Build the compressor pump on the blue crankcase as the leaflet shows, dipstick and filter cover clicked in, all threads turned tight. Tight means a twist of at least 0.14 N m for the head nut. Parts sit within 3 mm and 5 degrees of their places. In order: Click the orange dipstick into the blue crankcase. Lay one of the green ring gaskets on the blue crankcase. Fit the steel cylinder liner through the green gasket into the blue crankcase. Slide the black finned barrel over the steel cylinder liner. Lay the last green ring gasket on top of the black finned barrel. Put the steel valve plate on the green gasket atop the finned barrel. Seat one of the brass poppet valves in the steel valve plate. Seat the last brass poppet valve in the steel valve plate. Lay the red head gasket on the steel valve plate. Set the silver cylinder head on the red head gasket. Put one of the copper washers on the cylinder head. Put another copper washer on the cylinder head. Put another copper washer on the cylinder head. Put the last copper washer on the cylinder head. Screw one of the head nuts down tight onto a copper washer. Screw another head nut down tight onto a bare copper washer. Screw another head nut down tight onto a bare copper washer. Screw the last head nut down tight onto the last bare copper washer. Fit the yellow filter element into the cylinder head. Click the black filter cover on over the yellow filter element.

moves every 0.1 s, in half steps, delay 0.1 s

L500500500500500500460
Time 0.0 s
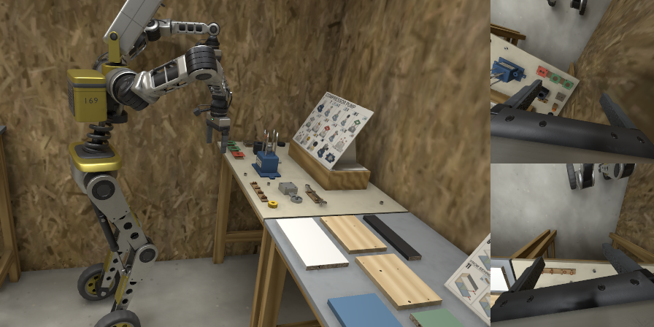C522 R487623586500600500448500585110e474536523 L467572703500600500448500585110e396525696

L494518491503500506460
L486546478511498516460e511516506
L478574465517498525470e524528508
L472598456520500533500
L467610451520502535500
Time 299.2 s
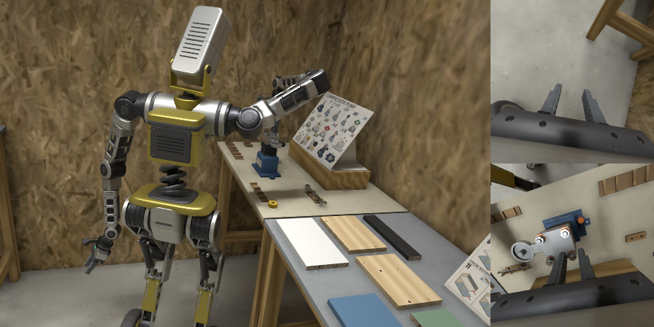C522 R549619650500600500467500594022e574550584 L357776577451586486460492591040e384657590

R500500500500382500500
R500500500500384500500e511522502
R500500500500384500500
R500500500500384500500
R500500500500384500500
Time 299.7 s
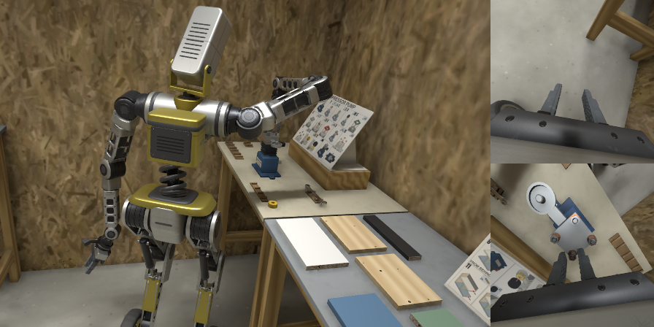C522 R549619650500600500401500511022e577555584 L357776577451586486460492591040e384657590

R500500500500384498500
R500500500500384498500e507518505
R500500500500382500500
R502502500500382500500e502504500
R500500500500384500500
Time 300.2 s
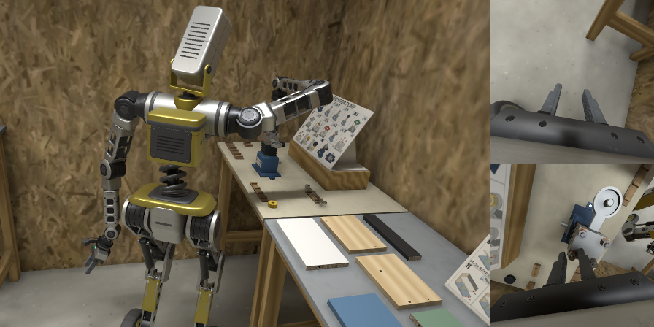C522 R549619650500600500447500415022e579559585 L357776577451586486460492591040e384657590

R498498500500384500500
R500500500500384500500
R500500500500384500500e498492498
R500500500500384500500
R500500500500382500500
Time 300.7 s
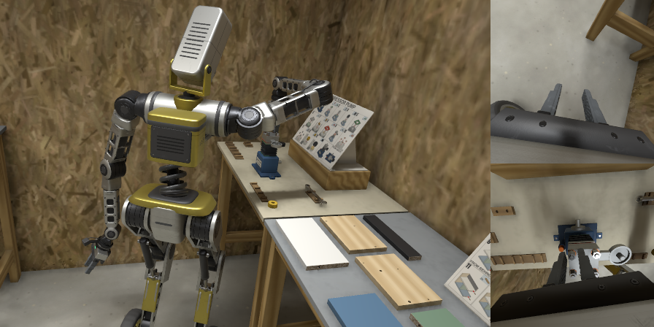C522 R549618650500600500553500415022e579559585 L357776578451586486460492591040e384657590

R500502500500382500500e498498500
R500500500500392500500
R498498500500434500500
R500500500500478500500
hold
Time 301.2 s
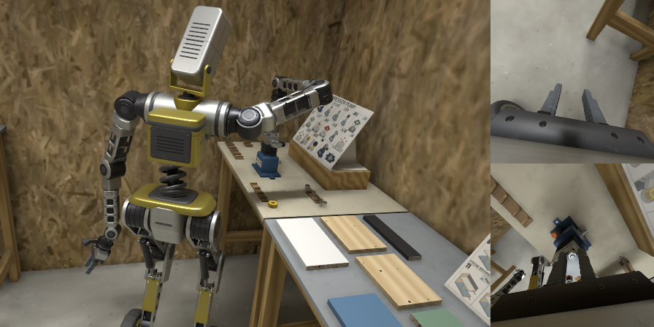C522 R549619650500600500599500484022e579559585 L357776577451586486460492591040e384657590

R500500500500500500500
hold
R500500500500508500478
R500500500500550500500
R500500500500594500500
R500500500500612500500
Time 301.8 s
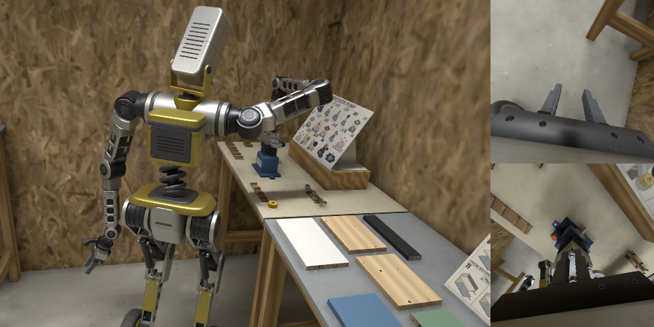C522 R549619650500600500591500459012e579558585 L357776577451586486460492591040e384657590

R500500500500616500500
R500500500500618500500
R500500500500616500500
R502500500500616500500
R502500498500618500500e494488499
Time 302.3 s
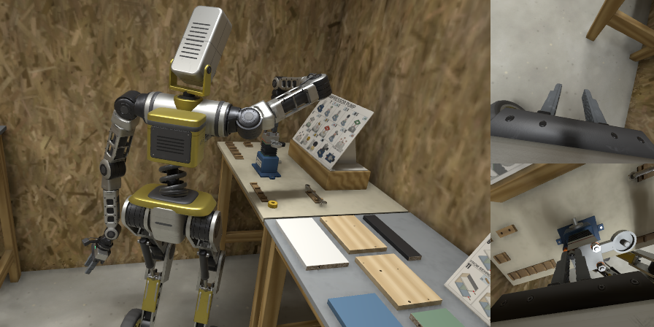C522 R549619651500600500504500400012e576553585 L357776577451586486460492591040e384657590

R502500498500618500500
R502500498500616500500
R502500498500616500500
R500500498500616500500
R500500498500616500500
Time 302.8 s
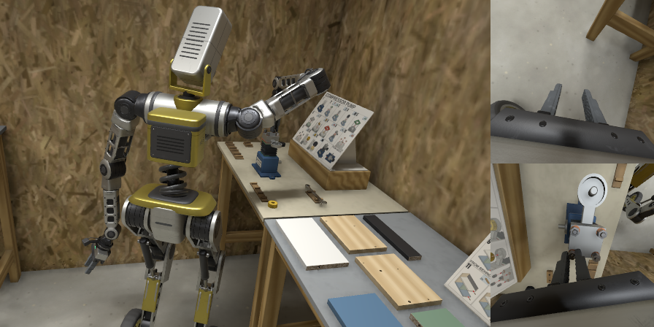C522 R549619651500600500412500453012e574549584 L357776577451586486460492591040e384657590

R499500496498616500500e492488499
R499500496498616500500e498496500
R499500496500616500500e504504499
R499500496500616500500
R499500496498616502500e500500500
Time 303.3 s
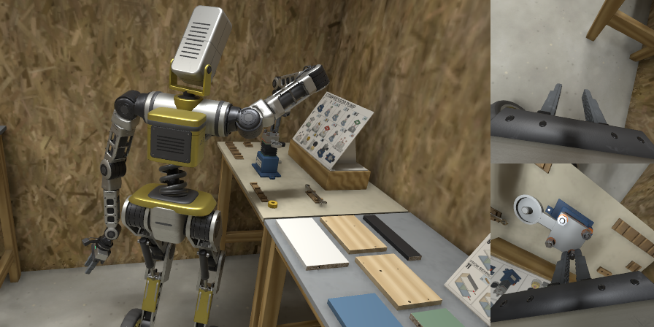C522 R549619651500600501419500559012e572546584 L357776577451586486460492591040e385657590

R497500496498616502500e502502500
R498500498500618500500e504504499
R498500498500618500500
R498500498500618502500e500500498
R498500498500618502500
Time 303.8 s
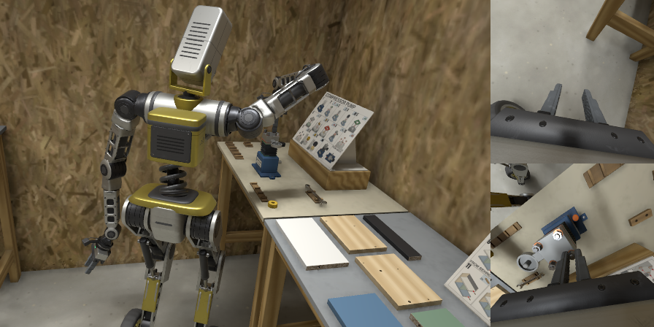C522 R549619651500600500516500599012e571545584 L357776577451586486460492591040e385657589

R500500500500460500500e498496500
hold
hold
hold
hold
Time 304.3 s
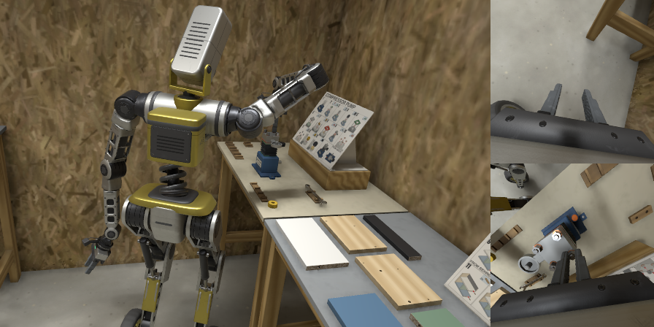C522 R549619651500600500510500599012e571545584 L357776577451586486460492591040e385657589

R500500500500526500500e506510501
R500500500500550500500
R500500500500560500500
R500500498500560500500e494492501
R502500498500540500500
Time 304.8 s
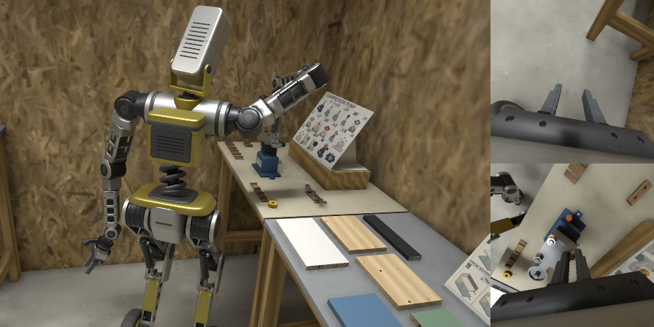C522 R549619651500600500543500590013e571545584 L357776577451586486460492591040e385657590

hold
hold
R500500500498502500533
hold
hold
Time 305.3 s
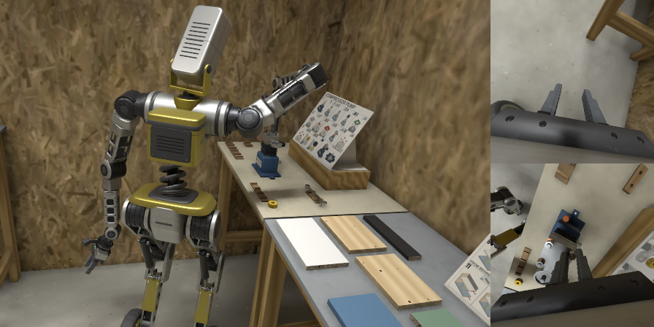C522 R549619651500600500553500585031e571544585 L357776577451586486460492591040e385657589

hold
R500496500
R500476500
R500454500502498500500
R500448500
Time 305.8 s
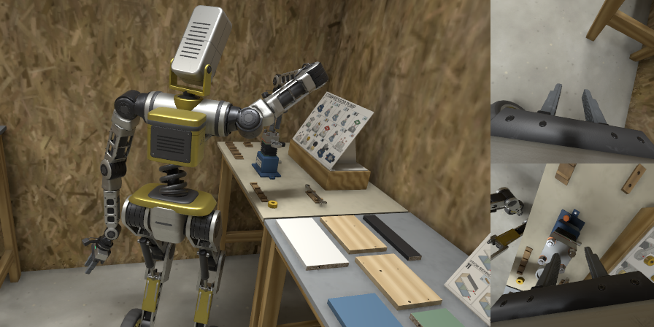C522 R549615651500600500553500585046e570544584 L357776577451586486460492591040e385657589

R500454500500498500500
R500474500
R500492500
hold
hold
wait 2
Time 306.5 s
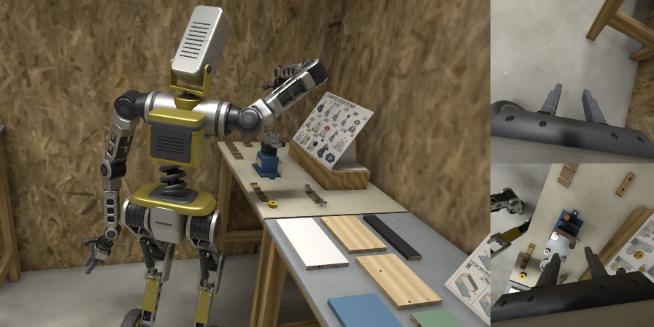C522 R549607651500600500552500585046e569541582 L357776577451586486460492591040e385657589

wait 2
R500502498e509512503
Re521528504
R500500500e525538506
Re524540508
Re522540508
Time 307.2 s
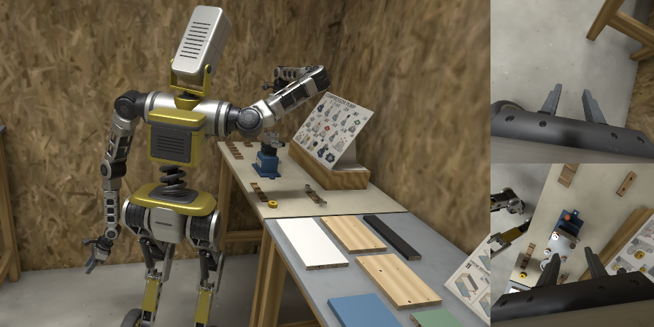C522 R549607650500600500552500585046e573546583 L357776577451586486460492591040e385657589

Re520540509
Re518540511
Re516540511
Re512534510
hold
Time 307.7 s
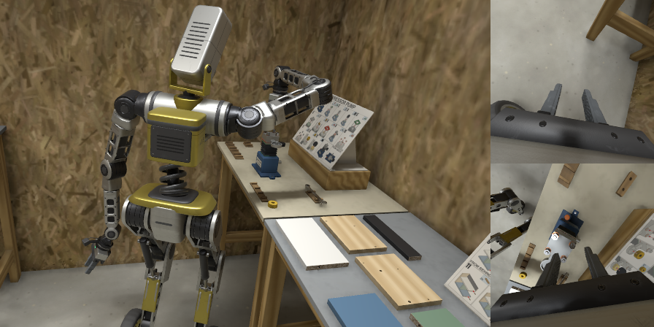C522 R549607650500600500552500585046e579557585 L357776577451586486460492591040e385657589

hold
hold
R514494475503500508508e514502465
R525490447509502515500e531510421
R526502426517504527500e545540386
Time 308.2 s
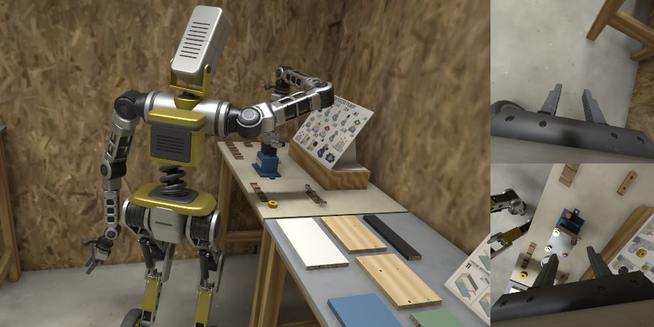C522 R551607647497600502552500585054e581560582 L357776577451586486460492591040e385657589

R518520418523506539500
R512532417526506542500
R505536422526504542500
R501538427528504542500
R503542424527506540500e455650384
